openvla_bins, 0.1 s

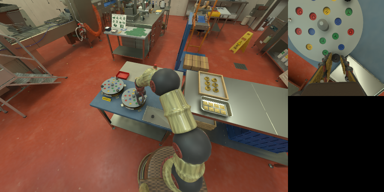R -32 63 983, 0 61 79, 91 -33 25, 30. Camera 1764, 0 -61 -79

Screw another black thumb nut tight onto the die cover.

128 128 128 129 152 159 38
